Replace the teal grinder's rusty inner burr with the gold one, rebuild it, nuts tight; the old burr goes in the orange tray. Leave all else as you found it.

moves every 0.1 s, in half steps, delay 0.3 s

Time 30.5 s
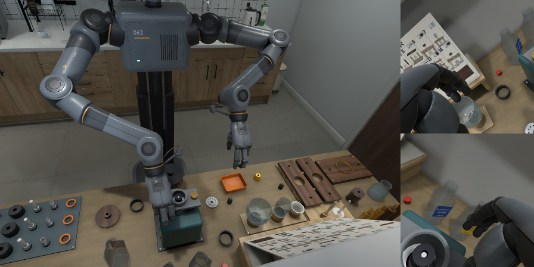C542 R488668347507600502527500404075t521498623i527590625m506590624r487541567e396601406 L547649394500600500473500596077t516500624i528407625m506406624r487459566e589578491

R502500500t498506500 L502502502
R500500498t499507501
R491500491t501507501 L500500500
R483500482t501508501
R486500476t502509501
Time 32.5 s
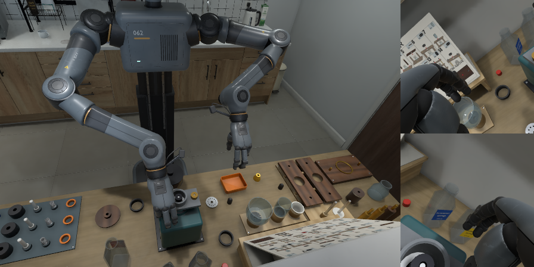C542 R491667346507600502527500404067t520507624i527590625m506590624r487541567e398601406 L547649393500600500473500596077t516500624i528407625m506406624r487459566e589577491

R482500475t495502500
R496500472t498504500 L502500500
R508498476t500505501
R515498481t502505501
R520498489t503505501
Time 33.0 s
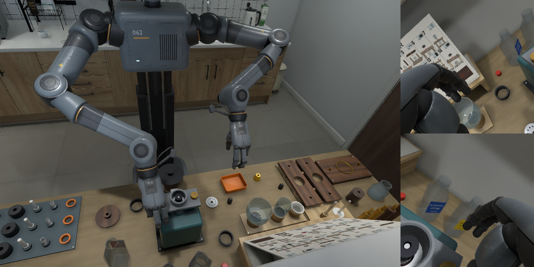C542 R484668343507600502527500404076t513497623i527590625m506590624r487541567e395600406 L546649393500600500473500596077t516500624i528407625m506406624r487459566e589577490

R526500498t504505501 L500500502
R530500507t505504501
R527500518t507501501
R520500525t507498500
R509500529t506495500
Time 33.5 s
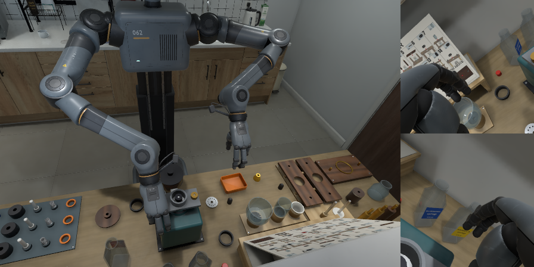C542 R488668339506600502528500404068t511506623i527590625m506590624r487541567e401600405 L546649393500600500473500596077t516500624i528407625m506406624r487459566e589577491

R492502528 L498498500
R481500521t500496499e476496502
R476502512
R473500506500502500500t496498499 L498500498
R473500510500508502500
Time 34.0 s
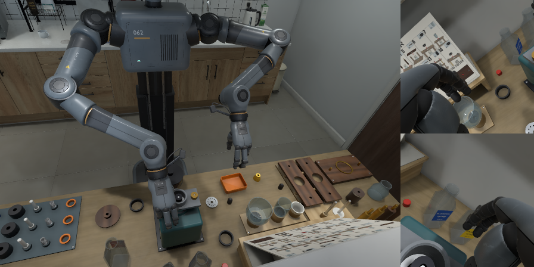C542 R491667346507600502527500404069t521505624i527590625m506590624r487541567e399601406 L547649393500600500473500596077t516500624i528407625m506406624r487459566e589577491

R477500518498514502500t495502500
R489498520499522504500
R499498520501530506500t499502501
R507498519501536506500 L502500502
R507500519499536506500e534510499
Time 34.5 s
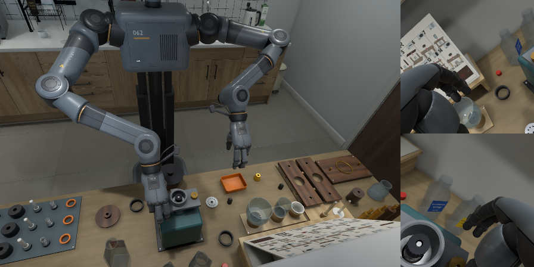C542 R485668349506600500520499402072t517502623i527590625m506590624r487541567e395602407 L546649393500600500473500596077t516500624i528407625m506406624r487459566e589577490

R504500515499528506500
R502500510499520504500
R499500506500510502500
hold
hold
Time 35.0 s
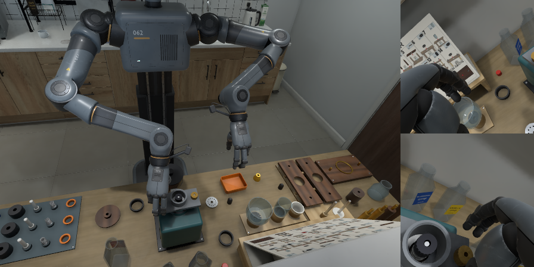C542 R486667354501600499490500400070t516504624i527590625m506590624r487541567e402605407 L546649393500600500473500596077t516500624i528407625m506406624r487459566e589577491

hold
Rt500503500i500497500m500495501
Rm500495501
Rt500503500i500496500m500495500
Rt500503500i500496500m500495500
Rt500503500i500496500m500495500
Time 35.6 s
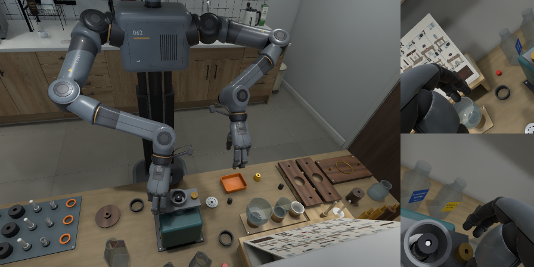C542 R486667355500600500488500401067t517505624i527588625m506588625r487541567e403605407 L546649393500600500473500596077t516500624i528407625m506406624r487459566e589577491

Rt500503500i500496500m500495500
Rt500503500i500496500m500494500
Rt500503500i500496500m500494500
Rt500503500i500495500m500494500
Rt500504500i500495500m500494500
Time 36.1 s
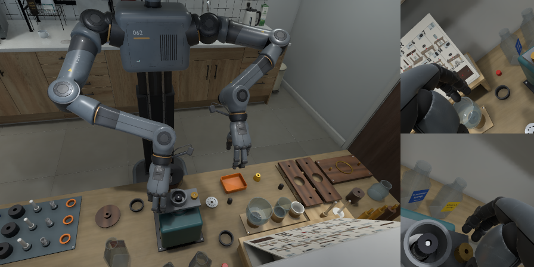C542 R486667355500600500488500401056t517509624i527583625m506580625r487541567e403605407 L546649393500600500473500596077t516500624i528407625m506406624r487459566e589577491

Rt500504500i499494500m500494500
Rt500504500i499494500m500494500
Rt500505500i499494500m500494500
Rt500505500i499494500m500494500
Rt500505500i499494500m500494500
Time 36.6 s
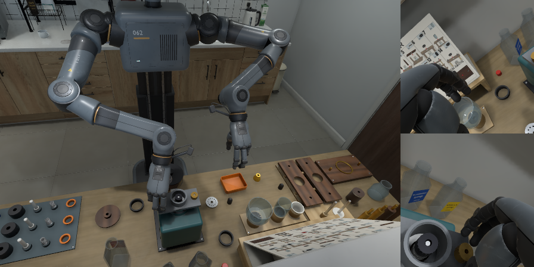C542 R486667355500600500488500401042t517514624i526575625m506570625r487541567e403605407 L546649393500600500473500596077t516500624i528407625m506406624r487459566e589577491

Rt500505500i499493500m500494500
R500500500t500506499i499493499m500499499
Rt500506500i499493500
Rt500506500i499494500
Rt500505500i500500499
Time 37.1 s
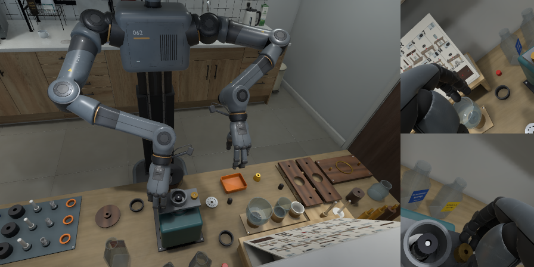C542 R486667354500600500488500401026t517521624i525565625m506563626r487541567e403605407 L546649393500600500473500596077t516500624i528407625m506406624r487459566e589577491

Rt500505500i500501499
Rt500504499i500495499m500498499
Rt501507498i499491498m500495498r500500497
Rt501508498i499490498
Rt501509498r500500497
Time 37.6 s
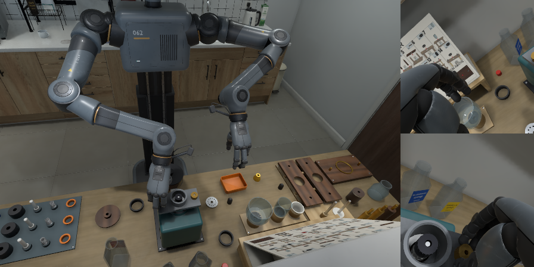C542 R486667354500600500488500401019t517528624i525563625m506564625r487541567e403605407 L546649393500600500473500596077t516500624i528407625m506406624r487459566e589577491

Rt501511497m500495498r500500497
Rt501509498i499493498m500496499r500500497
Rt501510498i499492498r500500497
Rt501511497i499491497m500495498r500500497
Rt501512497m500494498
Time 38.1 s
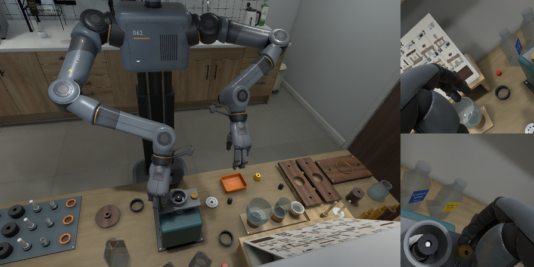C542 R486667354500600500488500401017t517528623i525560625m506563624r487541562e403605407 L546649393500600500473500596077t516500624i528407625m506406624r487459566e589577491

R498498502r500501497
R498498502500476500500
R498498502500434500500
R498498502500402502500r500501499e431460497
R497500505502390500500
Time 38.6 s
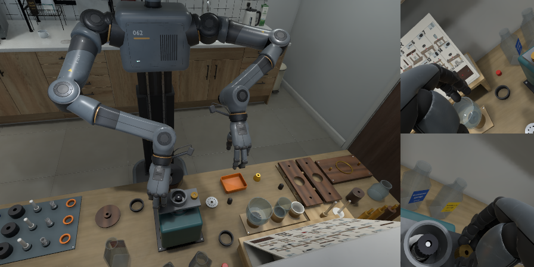C542 R486667354500600500490500400017t516528623i525560625m506563625r487541558e401604407 L546649393500600500473500596077t516500624i528407625m506406624r487459566e589577491

R496498503502414500500
R498494500500458498500e481470495
R498488500
R498482500500498500500
R498476500
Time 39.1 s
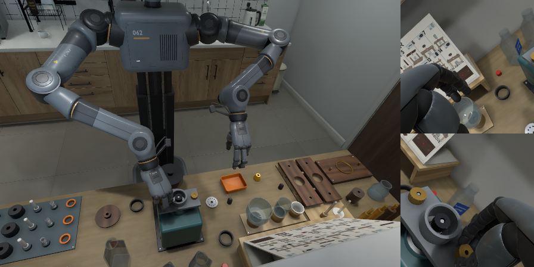C542 R486667355499600500563500422017t516528623i525560625m506563625r486543557e389594406 L546649393500600500473500596077t516500624i528407625m506406624r487459566e589577491

R498470500
R500474500
R500486500
hold
hold
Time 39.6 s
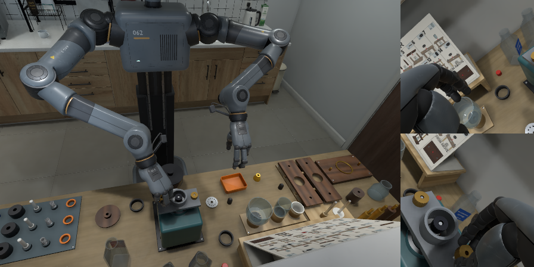C542 R485661355500600500564500423017t516528623i525560625m506563625r486543557e387591405 L546649393500600500473500596077t516500624i528407625m506406624r487459566e589577491

Rt503512496m500494497
R494500513 L488504490t500496500i500504500m500504500
R484500537 L470510474t501489501i500506501m500506500r500500499
R471500561 L449516457498500502500t500499500i500502500m500502500r500501500
R462500577500502500500e447500525 L432522442499500504500t500494500i500504500m500504500
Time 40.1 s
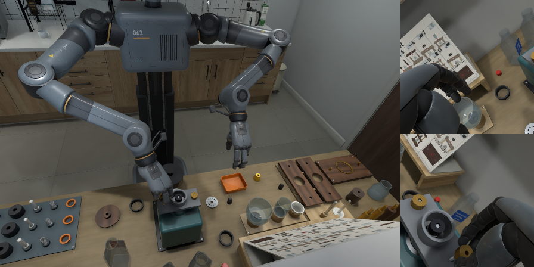C542 R485660355500600500564500423017t517528623i525560625m506562624r486543557e387591405 L546649393500600500473500596077t516500624i528407625m506406624r487459566e588578490

R457510586500506500500e446504529 L423524435499500504500t501480499i499511500m500511499r500500498
R455522586500510500500 L421524434499500504500t500499500i500501500m500502500r500500501e457548420
R455536584502516500500 L423526433499500504500t500508499i500495499m500496500r500500501e452542425
R457550576502524500500 L425524435497500505500i501493500e446538430
R460562565500530500500t501513497m500495498 L434520444e448532441
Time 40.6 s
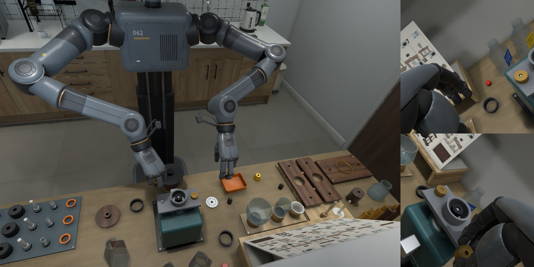C542 R476662374500600499562499421017t518528623i525560625m506562624r486543557e373593412 L530655379497600499473500596051t517484624i527417625m506417624r487460565e581591471

R463570559500532500500 L448516456498500502500i500499500e456522454
R468578552500530500500 L467512473498500502500
R472586541500528500500 L486504490
R479592532500520500500
R487598520500512502500e518546523
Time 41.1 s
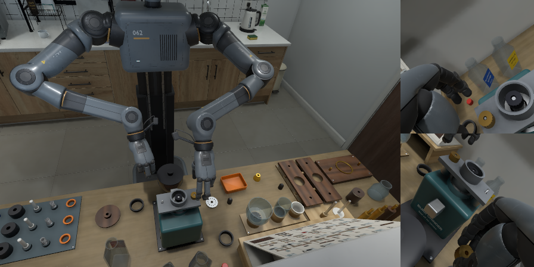C542 R465678392500600500540500409017t517528623i525559625m506562624r486543557e368606423 L512660363494600498473500596069t517496623i527410625m506410624r487460567e568599456

R494598511500506500500e525540516
R498594502500502500500e527540516
R498582500e525534514
R500558500e520524511
R500538502e513516508
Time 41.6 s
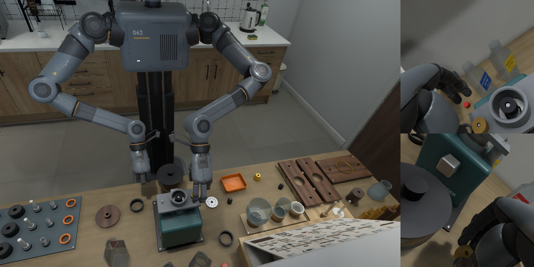C542 R460704398500600500527500404017t517528623i525559625m506562624r486543557e373619430 L512661363493600498473501596070t517497623i528410625m506410624r487460567e568599456

R500526502e509512505
R500516500e507506503
hold
R500500500
hold
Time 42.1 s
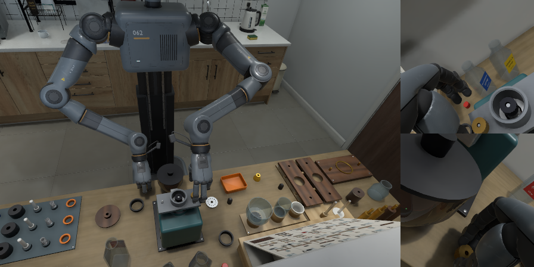C542 R460717398500600500527500404017t517528623i525559625m506562624r486543557e377623432 L512661363493600498473501596070t517497623i528410625m506410624r487460567e568599456

hold
R500500500 L508514489
R500502500 L515528479
L514538475
L508538474
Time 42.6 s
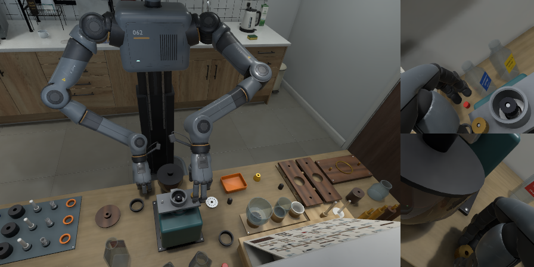C542 R460717398500600500527500404017t517528623i525559625m506562624r486543557e377623432 L512662362493600497473501596070t517497623i528410625m506410624r487460567e568599456

L504526473
L500510474500500500500
L495500479
L489498480t501494501
L490500475t502492501
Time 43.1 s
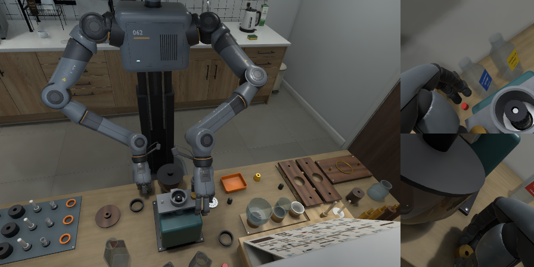C542 R460717398500600500527500404016t517528623i525559625m506562624r486543557e377623432 L515669356493600498474500596075t516502623i528410625m506410624r487460567e563602453

L498500474t501490501
L508500476t500488501
L517498481t498487501
L524498488t497489500
L528500496t495493500
